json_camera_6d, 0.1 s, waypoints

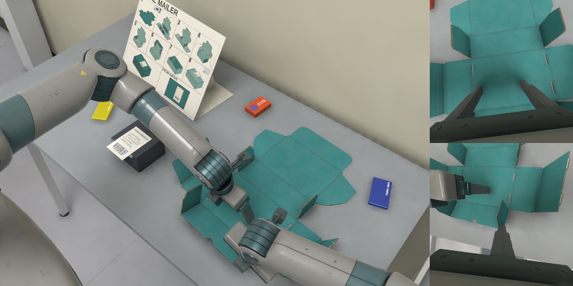R 71 287 1033, -6 40 92, 70 67 -24, 0. L 56 178 1201, 24 46 86, 70 53 -48, 108. Base. Camera 1038, -1 -66 -75
{"right": {"position": [0.071, 0.287, 1.033], "rotation": [0.710, -0.627, 0.321, 0.702, 0.671, -0.241], "gripper": 0.000}, "left": {"position": [0.056, 0.178, 1.201], "rotation": [0.675, -0.712, 0.196, 0.699, 0.531, -0.479], "gripper": 0.108}, "base": [0.000, 0.000, 0.000]}

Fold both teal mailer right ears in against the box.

{"right": {"position": [0.105, 0.258, 1.038], "rotation": [0.706, -0.628, 0.327, 0.704, 0.669, -0.237], "gripper": 0.000}, "left": {"position": [0.055, 0.188, 1.211], "rotation": [0.676, -0.707, 0.205, 0.699, 0.529, -0.480], "gripper": 0.108}, "base": [0.000, 0.000, -0.001]}
